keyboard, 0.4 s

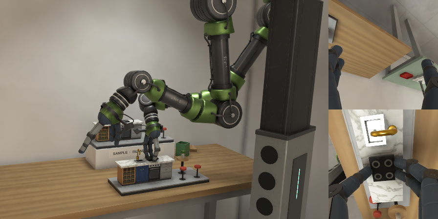R -35 454 1482, 0 100 -1, -44 1 90, 36, tips 0 -27 145, 12 26 147, -12 26 147. L -194 307 1106, -34 91 22, -54 0 -84, 126, tips 0 75 145, 12 -74 147, -12 -74 147. Base. Camera 580, 1 17 99, 100 -4 0

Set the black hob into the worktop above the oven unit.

R> f1 x15 middle 0 -1 -1
